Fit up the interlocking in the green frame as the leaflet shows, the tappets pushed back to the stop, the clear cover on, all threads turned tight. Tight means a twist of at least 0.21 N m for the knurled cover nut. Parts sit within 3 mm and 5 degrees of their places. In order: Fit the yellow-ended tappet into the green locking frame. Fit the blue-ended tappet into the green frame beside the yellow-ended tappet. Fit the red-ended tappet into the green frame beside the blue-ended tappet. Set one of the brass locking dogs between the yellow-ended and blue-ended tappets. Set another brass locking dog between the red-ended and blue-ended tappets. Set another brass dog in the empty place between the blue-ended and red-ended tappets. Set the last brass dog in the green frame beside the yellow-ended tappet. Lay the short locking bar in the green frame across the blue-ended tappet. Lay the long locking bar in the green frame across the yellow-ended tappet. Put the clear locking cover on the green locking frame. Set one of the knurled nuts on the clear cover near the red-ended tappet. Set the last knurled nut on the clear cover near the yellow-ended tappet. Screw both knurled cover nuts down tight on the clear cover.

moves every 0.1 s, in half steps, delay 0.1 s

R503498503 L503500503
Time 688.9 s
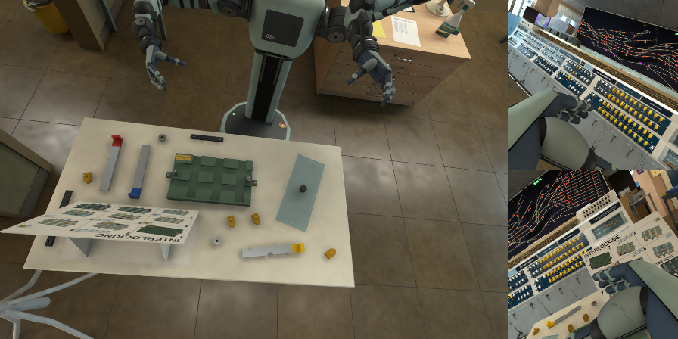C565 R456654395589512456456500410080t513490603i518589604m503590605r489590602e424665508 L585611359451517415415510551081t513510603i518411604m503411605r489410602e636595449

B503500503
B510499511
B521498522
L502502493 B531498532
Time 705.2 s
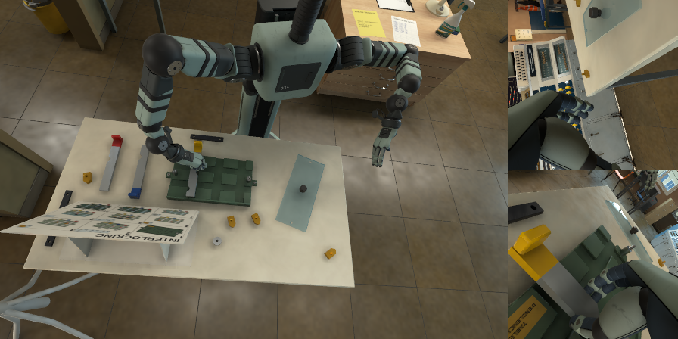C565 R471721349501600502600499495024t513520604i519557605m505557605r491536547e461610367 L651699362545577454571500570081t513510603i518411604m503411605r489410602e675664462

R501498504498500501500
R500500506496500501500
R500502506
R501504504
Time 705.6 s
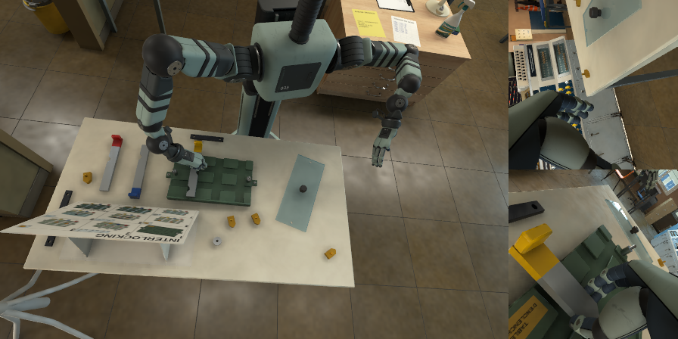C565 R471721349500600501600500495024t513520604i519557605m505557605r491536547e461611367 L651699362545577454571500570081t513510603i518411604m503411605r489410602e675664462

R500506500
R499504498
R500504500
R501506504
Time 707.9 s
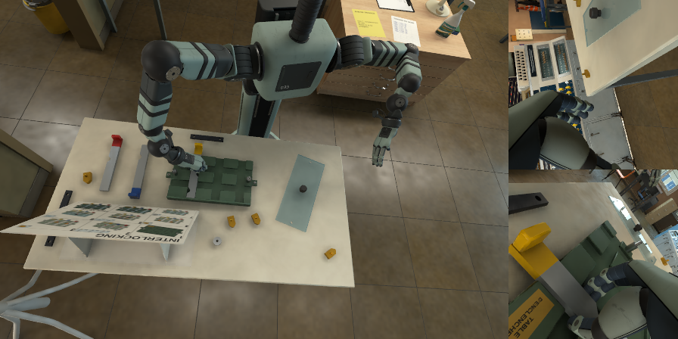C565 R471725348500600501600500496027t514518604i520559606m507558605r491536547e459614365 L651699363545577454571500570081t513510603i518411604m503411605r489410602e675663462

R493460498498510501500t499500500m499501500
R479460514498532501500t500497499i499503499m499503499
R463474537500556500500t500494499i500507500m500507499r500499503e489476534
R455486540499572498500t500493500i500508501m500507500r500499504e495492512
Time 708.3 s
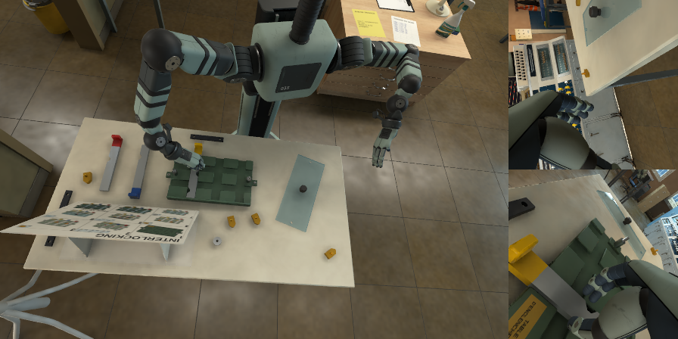C565 R469719349500600500598500480030t513517604i520560605m506560605r491536547e460609370 L652699362545577455571500570081t513510603i518411604m503411605r489410602e675663462

R452492530499576498500r500499504e498502501
R457498516500578500500m499502500r500499505e496510495
R458500506500576500500t499499500e492506502
R459500503500576500500r500499504e488502510
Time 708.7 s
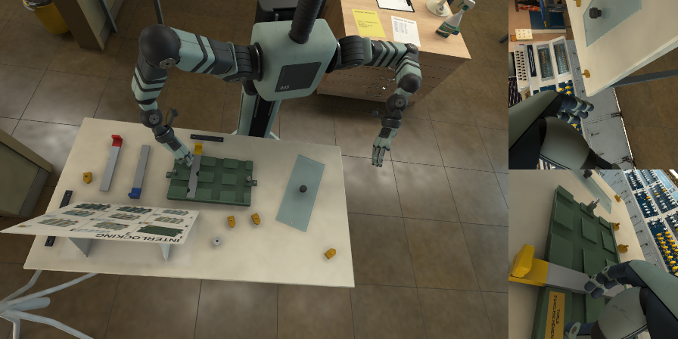C565 R459717354501600500572500431042t513511604i520567606m506566605r491534553e459609371 L651699362545577454571500570081t513510603i518411604m503411605r489410602e675663462

R459500503500578500500e496506499
R459498501500578500500e502504493
R460500499500576500500e505500496
R461500494500576500500
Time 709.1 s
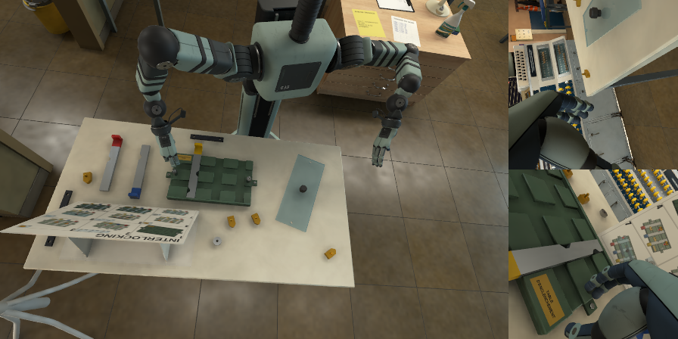C565 R450717355501600500523500403042t513512604i520567606m505566605r491534556e458609371 L651699362545577454571500570081t513510603i518411604m503411605r489410602e675663462

R460498492500576500500
R460498491500576500500
R459500489500578500500
R461500486500578500500
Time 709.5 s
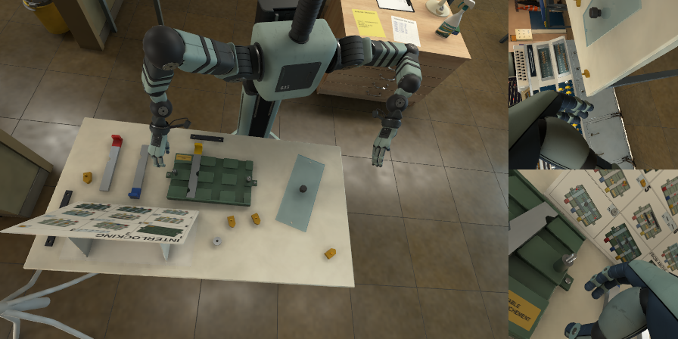C565 R441717352501600499461500408042t512512604i520567606m505566605r491534556e464607368 L651699362545577454571500570081t513510603i518411604m503411605r489410602e675663462

R460500484500578500500
R460500484500578500500e580496453
R459500480500580500500e576502460
R455502473500580500500e574520454
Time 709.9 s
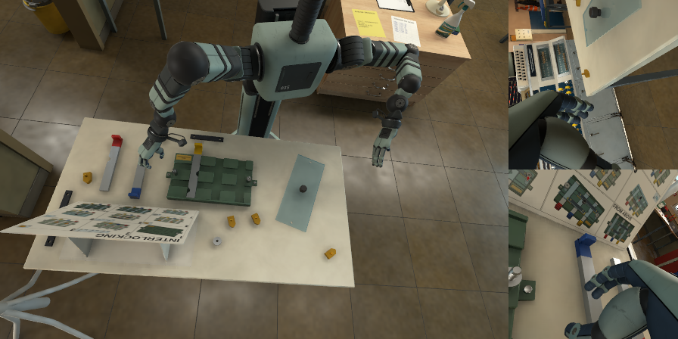C565 R432717349501600499418500442042t512512604i520567606m505566605r491534556e479607358 L651699362545577454571500570081t513510603i518411604m503411605r489410602e675663462

R450508462502578501500e565538451
R452512455502572501500
R456516454500564500500
R470522469500544500500
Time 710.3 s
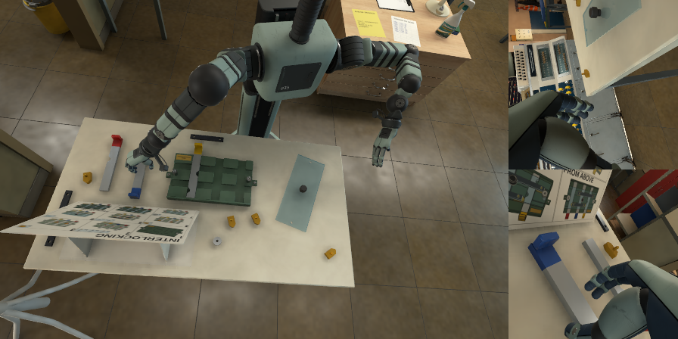C565 R422720340500600499401500490042t512512604i520567606m505566605r491534556e488615350 L651699362545577454571500570081t513510603i518411604m503411605r489410602e675664462

R484524486500522500500
R493516496500508500500
hold
hold
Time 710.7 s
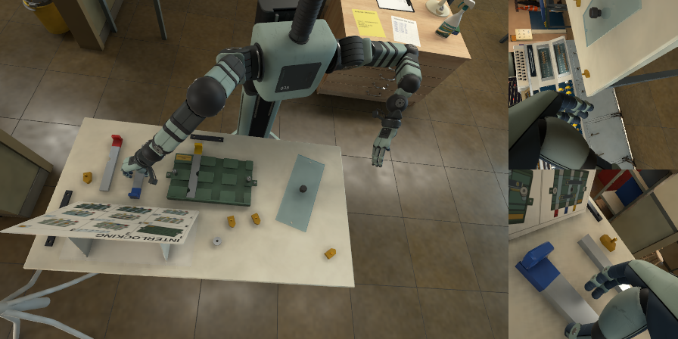C565 R420723337500600499400500500042t512512604i520567606m505566605r491534556e487619347 L651699362545577454571500570081t513510603i518411604m503411605r489410602e675664462

hold
R497506513500502500500
R496512522
R495520520502502499500
R498522509
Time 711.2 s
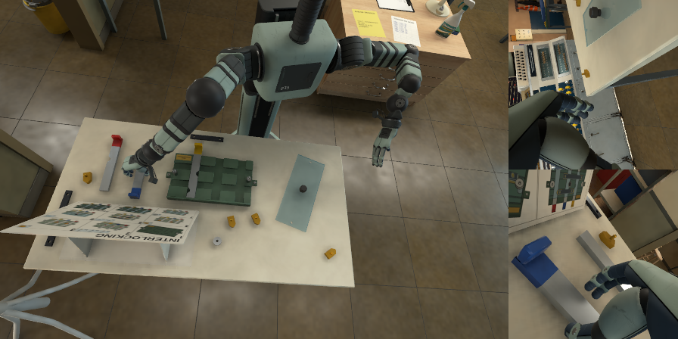C565 R420725339500600499400500501042t512512604i520567606m505566605r491534556e486620347 L651699362545577454571500570081t513510603i518411604m503411605r489410602e675664462

R499516502
hold
hold
Rt500502500i500497499m500499500
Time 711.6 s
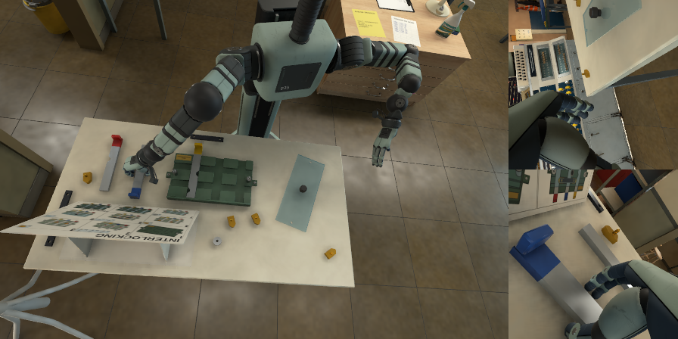C565 R419728340500600500400500501042t512512604i520566606m505566605r491534556e485623346 L651699362545577454571500570081t513510603i518411604m503411605r489410602e675664462

Rt500505500i500494499m500496500
hold
Rt500505500i500496500m500496500
Rt500504500i500496500m500496500
Rt500504500i500496500m500496500
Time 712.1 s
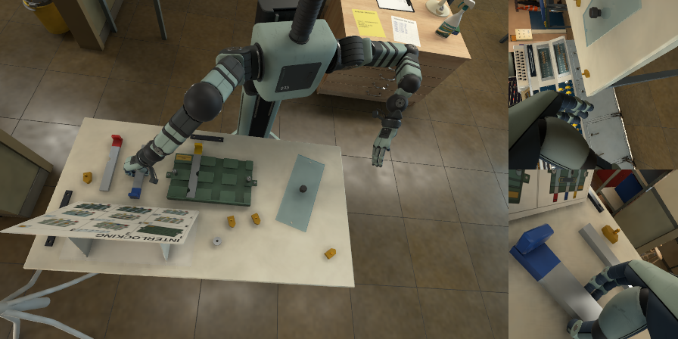C565 R419728340500600500400500501032t513517604i520560605m505562605r491534556e485623346 L651699362545577454571500570081t513510603i518411604m503411605r489410602e675664462

Rt500503500i500496500m500496500
Rt500501500i500501500m500496500
Rt500503500i500499500m500499500
Rt501514497i499494499m500495498r500500498
Rt502523493i499488497m500490496
R501500502t502526491i498487496m500488495r500500497
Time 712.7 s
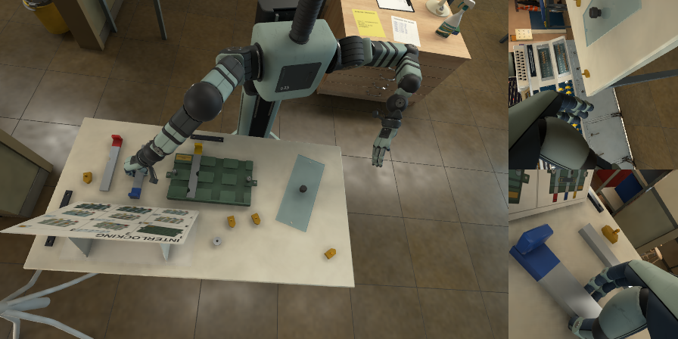C565 R419728340500600500400500501027t513519604i520559605m505559605r491534555e485623346 L651699362545577454571500570081t513510603i518411604m503411605r489410602e675664462

Rt503526491i498486496m500487495
Rr500500498
Ri499486496r500500498
Rr500500498
hold
R501496502r500501498
R502476499
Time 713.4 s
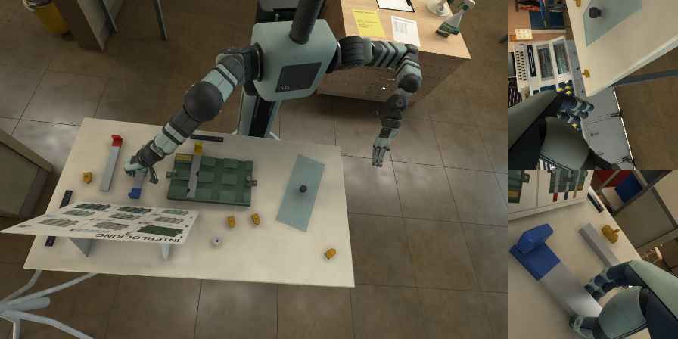C565 R419728340500600500400500501024t513521604i520558605m506558605r491534551e485623346 L651699362545577454571500570081t513510603i518411604m503411605r489410602e675664462

R508454498500492500500
R528440488499468502500r500501498
R555438480501444502500
R570444474501428502500
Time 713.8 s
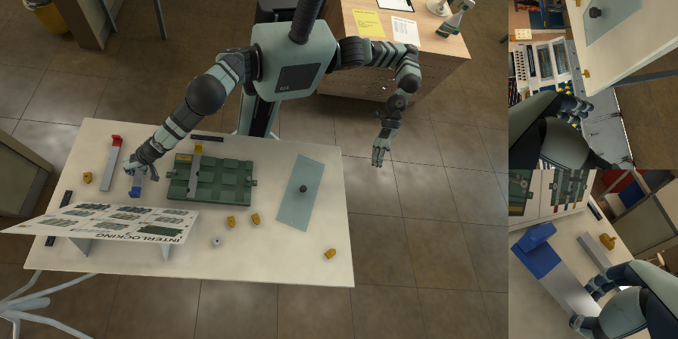C565 R422721339500600500400500492024t513521604i520558605m506558605r491535549e488616349 L651699362545577455571499570081t513510603i518411604m503411605r489410602e675664462

R572452474500422500500
R568464477500422500500
R564472482500422500500
R561482487500420500500
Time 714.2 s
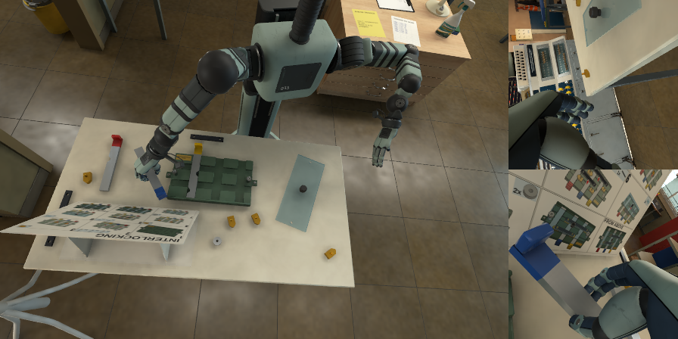C565 R438712333499600501423500436024t513521604i520557605m506558605r491536548e491603358 L651699362545577454571500570081t513510603i518411604m503411605r489410602e675664462

R558488492501420502500
R559492496501420502500
R558494498500420500500
R557496503500420500500
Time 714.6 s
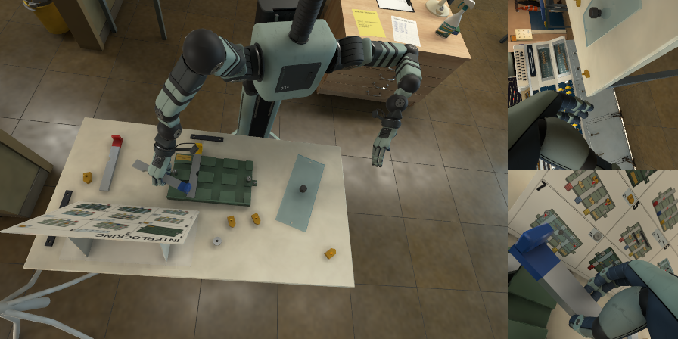C565 R449710331497600500463499407024t513521604i520557605m506558605r491536548e484600363 L651699362545577454571500570081t513510603i518411604m503411605r489410602e675664462

R557496505500420500500
R557496509500420500500
R558494513498422501500
R557494517498422501500
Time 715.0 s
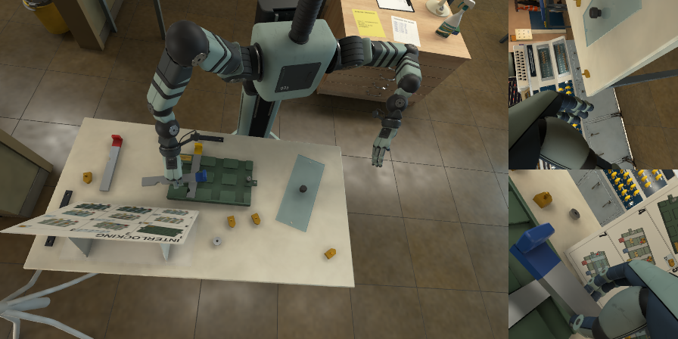C565 R461710331497600499520500402024t513521604i520557605m506558605r491536548e475601367 L651699362545577454571500570081t513510603i518411604m503411605r489410602e675664462

R558496521500420500500
R558496523501420502500
R561498526499422502500
R567506537498422501500
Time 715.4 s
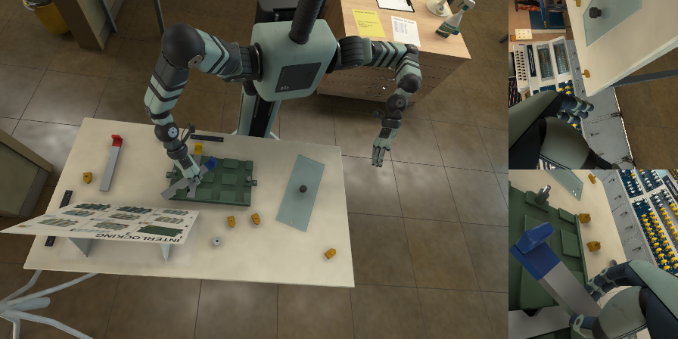C565 R475711335497600497575500434024t513521604i520557605m506558605r491536548e475602365 L651699362545577454571500570081t513510603i518411604m503411605r489410602e675664462

R570514549500422500500
R568518556500430500500
R561520554500440500500
R544524539499458498500
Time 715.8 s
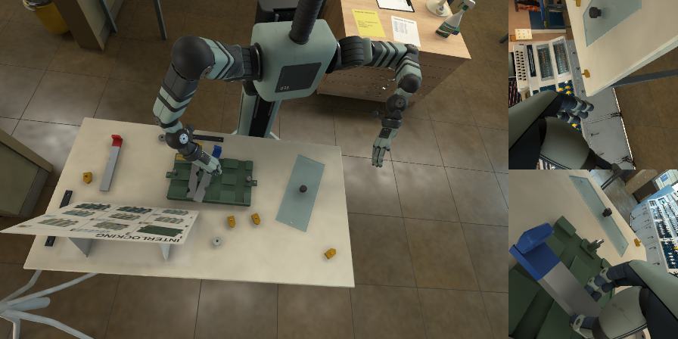C565 R487714343498600495597500476024t513521604i520557605m506558605r491536548e480605360 L651699362545577454571500570081t513510603i518411604m503411605r489410602e675664462

R523524523499476498500
R507514510
hold
hold
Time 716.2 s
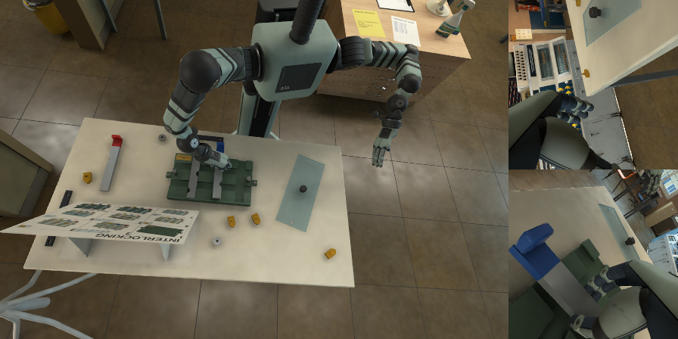C565 R494719348500600495600500497024t513521604i520557605m506558605r491536548e483609356 L651699362545577454571500570081t513510603i518411604m503411605r489410602e675664462

hold
R501494502
hold
R501496502501502502500
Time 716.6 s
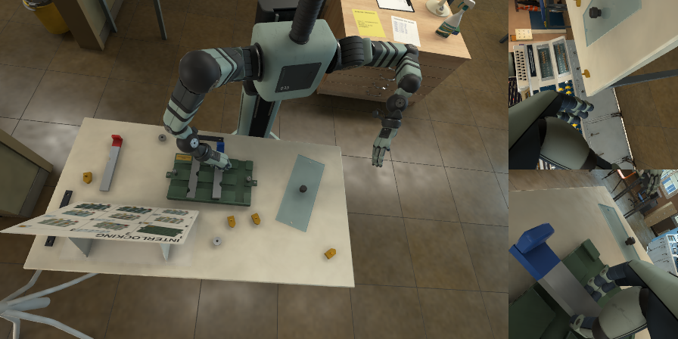C565 R494719348500600495600500496024t513521604i520557605m506558605r491536548e483609356 L651699362545577454571500570081t513510603i518411604m503411605r489410602e675664462

R499500502501504502500
R499504502501504502500
R499504502499504504500
R501504502499504504500
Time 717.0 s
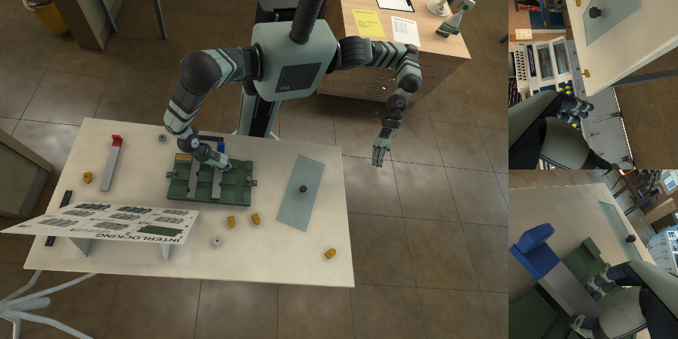C565 R494720348498600495600501494024t513521604i520557605m506558605r491536548e483609355 L651699362545577454571500570081t513510603i518411604m503411605r489410602e675664462

R501504502
R501506502
R500506500
R500506500
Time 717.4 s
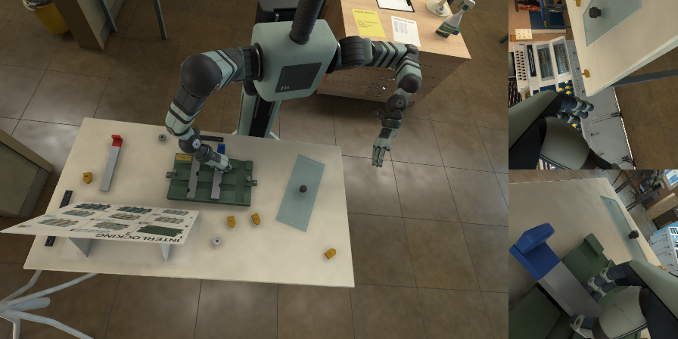C565 R494722348497600495600503493024t513521604i520557605m506558605r491536548e483610354 L651699362545577454571500570081t513510603i518411604m503411605r489410602e675664462

R498506501
R499506502
R501506502
R501502502
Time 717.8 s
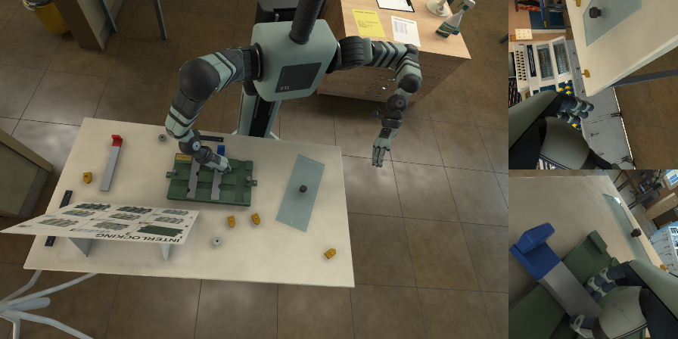C565 R493724348497600495600503493024t513521604i520557605m506558605r491536548e482612353 L651699362545577454571500570081t513510603i518411604m503411605r489410602e675664462

R500500500
R499500498
Rt504526490i498488496m498488495r500501499
R499498496
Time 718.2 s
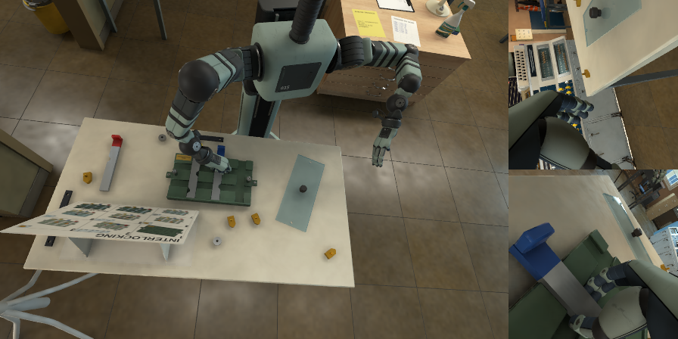C565 R494725348497600495600503493024t513520604i520557605m506558605r491536548e482613353 L651699362545577454571500570081t513510603i518411604m503411605r489410602e675664462

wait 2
R499502496t502514497i499494499m500494498
R499500496t500500501i501500500m501500500
R499498496t500499500i500501500m500501500
R499494496i500501500
R501472496498502499500t500500499i499501500m499501500
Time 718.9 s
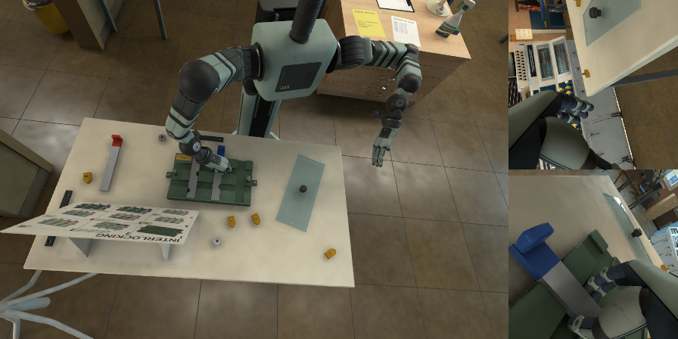C565 R494725348497600496600503493027t513518605i521558605m506558605r491536547e482613353 L651699362545577454571500570081t513510603i518411604m503411605r489410602e675663462

R505446488492502500500i500501500m499502500
R515418471482504501500t500496500i500505500m499505500r500500501e537432542
R524404458471506502500t499494500i500506500m500506500r500499504
R532408445459506503500t499496500i500504500m500504500r500497505
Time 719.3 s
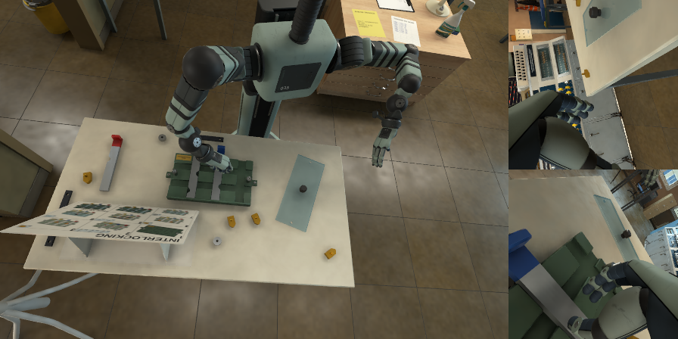C565 R495715344497599489600502491030t513518604i520560605m505561605r491536547e486604358 L651699362545577454571500570081t513510603i518411604m503411605r489410602e675663462

R537428438451508503500r500498506
R540460428445510503500r500499505
R542488426441510504500
R533502439454508505500
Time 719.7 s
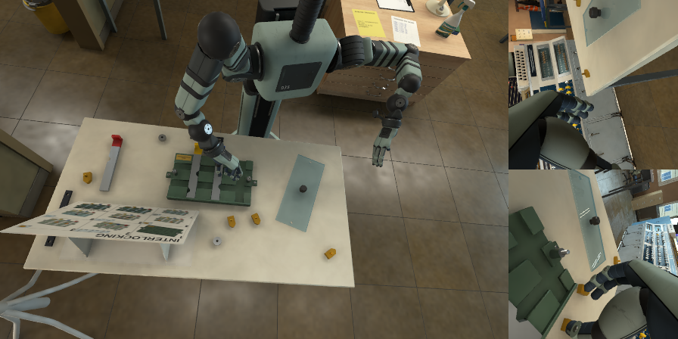C565 R503699330492590457599501485038t513514604i520564605m505565605r491534553e492594367 L652699362545577454571500570081t513510603i518411604m503411605r489410602e675663462

R523502456469506502500r500500501
R513502480484504500500
R503500495
hold
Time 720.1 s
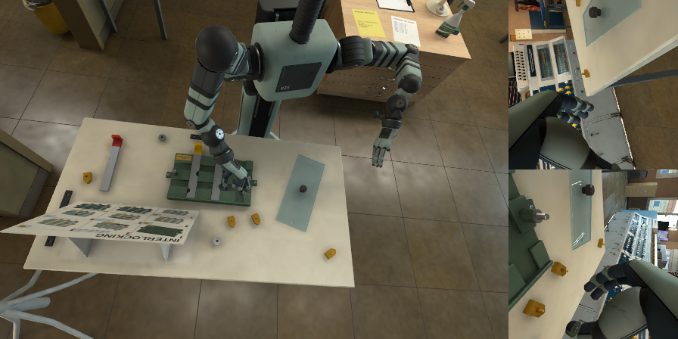C565 R508699319487577437598500480038t513514604i520564605m505565605r491534555e491598363 L651699362545577454571500570081t513510603i518411604m503411605r489410602e675663462

hold
R499500502
hold
B500498498
B499491492
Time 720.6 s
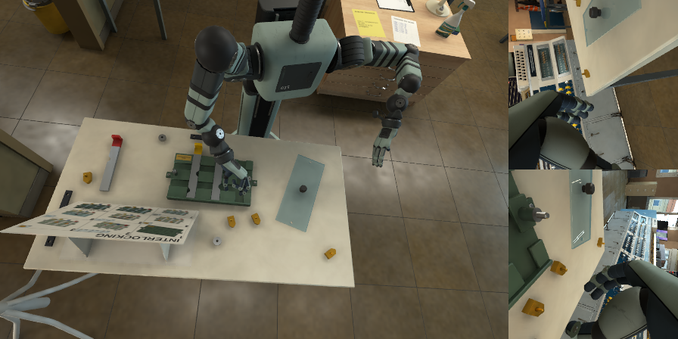C565 R508699319487577437598500479038t513514604i520564605m505565605r491534555e491598363 L651699362545577454571500570081t513510603i518411604m503411605r489410602e675663462

B498481483
B496471474
B494462466
B493453458
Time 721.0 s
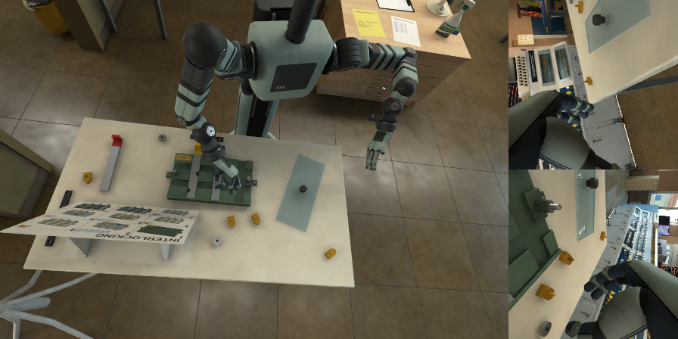C565 R492699320483577438597500474038t513514604i520564605m505565605r491534555e474598365 L638699355542577452575500566081t513510603i518411604m503411605r489410602e665663451

B492446451
B491440446
B489436441
B488433438
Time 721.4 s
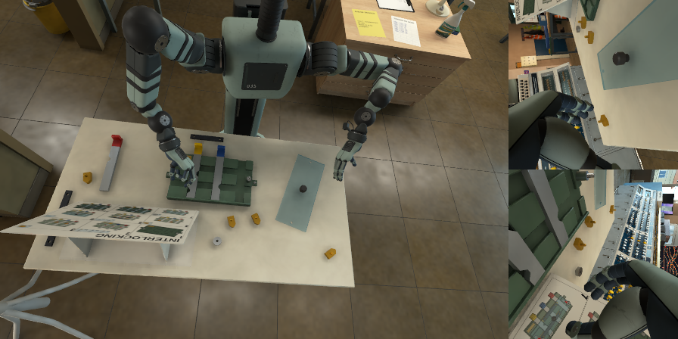C565 R457699326476577440593500462038t513514604i520564605m505565605r491534555e448598372 L606699342536577447583500556081t513510603i518411604m503411605r489410602e647663436

B488431437
B489430437
B489432438
B489435441
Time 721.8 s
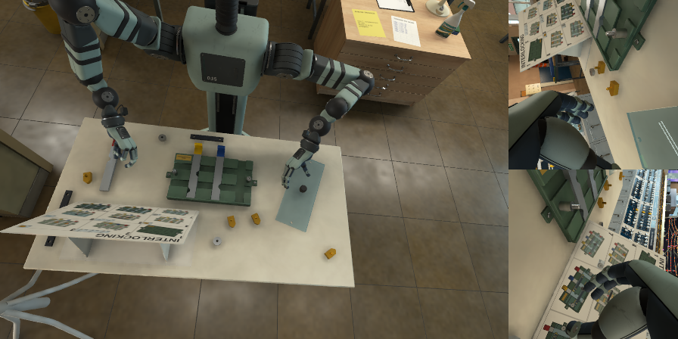C565 R408699342465577446584499446038t513514604i520564605m505565605r491534555e408598389 L557699331526577441592500540081t513510603i518411604m503411605r489410602e615664416

B490439445
B491445450
B492453457
B494460464
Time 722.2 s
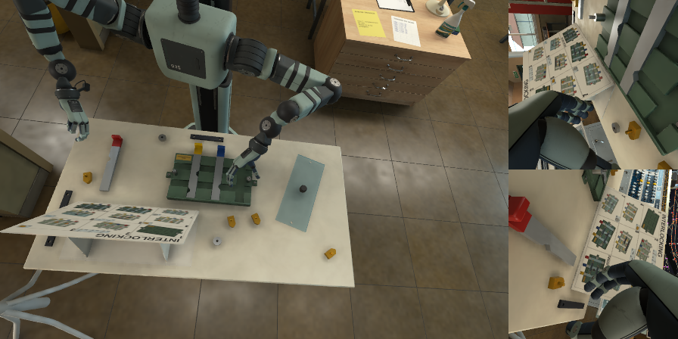C565 R366700364457577452574499433038t513514604i520564605m505565605r491534555e375598411 L512699329516577438597499524081t513510603i518411604m503411605r489410602e584664403

B496469472
B498479481
B499489490
hold
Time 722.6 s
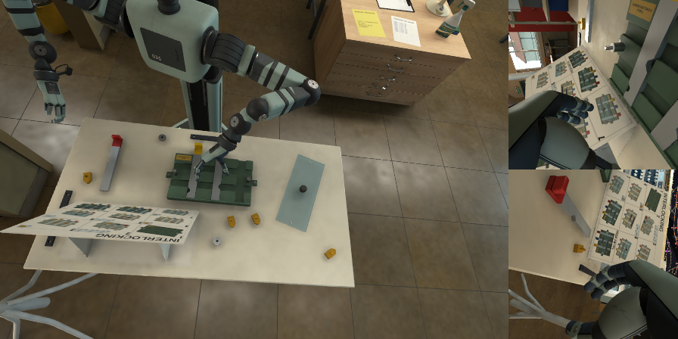C565 R346700379453577456568499427038t513514604i520564605m505565605r491534555e359598424 L488699331511577437599499516081t513510603i518411604m503411605r489410602e566664398

hold
hold
hold
hold
